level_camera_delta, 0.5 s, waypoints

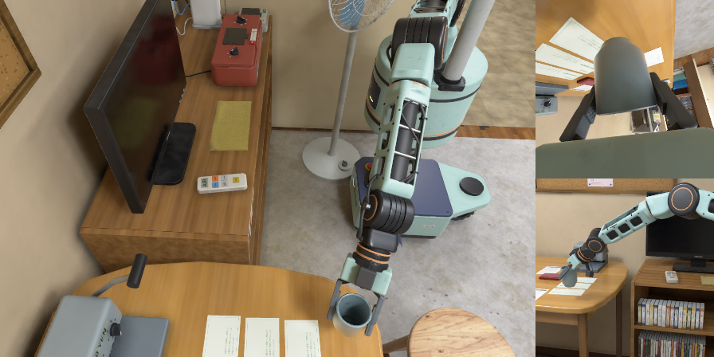R 158 755 276, -29 70 -65, 92 0 -40, 65. Camera 1563, 0 76 65, 100 0 0

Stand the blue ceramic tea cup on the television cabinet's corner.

R371489641500500500487
